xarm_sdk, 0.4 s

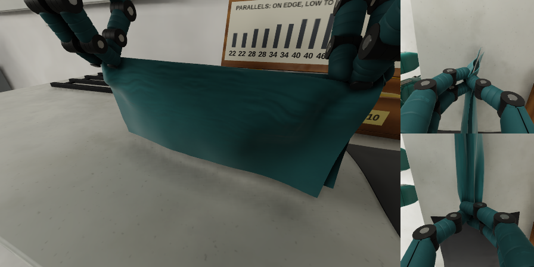R 339 -23 141, 0 1 -100, 100 0 0, 0, tips 0 -4 145, 12 -2 145, -12 6 147. L 334 204 143, 0 0 -100, 100 0 0, 0, tips 0 8 145, 12 -4 146, -12 -3 147. Base. Head 22 30. Camera 188 34 155, 80 32 -50, 37 -93 0
right.set_servo_cartesian([339.0, -22.9, 140.6, 179.7, -0.3, 90.1])
right.set_gripper_position(0)
right.move_thumb(0.0, -3.9, 144.7)
right.move_index(11.5, -1.9, 144.8)
right.move_middle(-11.5, 6.1, 146.5)
left.set_servo_cartesian([333.9, 204.2, 142.9, 179.8, 0.0, 90.0])
left.set_gripper_position(0)
left.move_thumb(0.0, 7.6, 145.5)
left.move_index(11.5, -4.4, 146.4)
left.move_middle(-11.5, -2.6, 146.7)
base.move(0.0, 0.0, 0.0)
head.move(22.0, 29.9)

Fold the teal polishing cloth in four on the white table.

right.set_servo_cartesian([335.6, -23.5, 155.5, 180.2, -0.2, 90.1])
right.move_thumb(0.0, 11.3, 136.2)
right.move_index(11.5, -10.4, 140.3)
right.move_middle(-11.5, -6.7, 140.9)
left.set_servo_cartesian([329.9, 204.6, 159.0, 179.8, -0.1, 90.1])
left.move_thumb(0.0, -9.3, 137.0)
left.move_index(11.5, 8.4, 140.3)
left.move_middle(-11.5, 11.1, 140.0)
base.move(0.2, 0.0, 0.0)
